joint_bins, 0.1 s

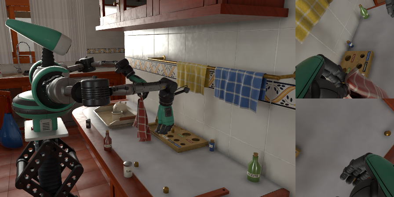R joints 118 75 -117 92 109 -84 105, 459 -355 198, 0 76 -65, -1 -65 -76, 33, tips 15 22 125, 21 71 125, 4 71 125, -12 72 122, -28 74 110. L joints 102 29 -90 101 78 -56 32, 490 -60 264, 6 -5 -100, -69 72 -8, 0, tips 13 -52 119, 23 -58 126, 3 -57 126, -13 -50 122, -28 -52 109. Torso joints 333. Base. Camera -86 -1313 591, 43 87 -23, 90 -45 -1

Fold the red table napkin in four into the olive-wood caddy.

128 128 128 128 128 127 128 88 128 128 128 128 128 128 128 128 128 128 128 128 128 128 128 132 129 127 132 119 124 147 0 128 128 128 128 128 128 128 128 128 128 128 128 128 128 128 127 128 128 128
